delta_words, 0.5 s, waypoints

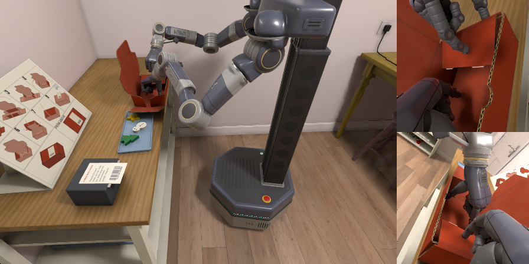R -225 488 1088, -3 99 -14, -16 -14 -98, 38, tips 15 11 124, 15 83 125, 6 43 75, -10 41 66, -21 39 59. L -235 537 947, -13 98 -13, 74 1 -67, 72, tips 15 13 123, 15 -104 124, 7 -44 74, -10 -40 66, -21 -39 59. Base. Camera 1310, -1 63 78, 100 2 0

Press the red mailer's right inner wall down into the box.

R left 4 down 1 near 6 ccw 1 close 7t500507500i500498500m500500500r500500500l500500500 L right 1 down 11 near 1 tipaway 0 close 15t506485504i501512503m500500500r500500500l500500499 B500500500
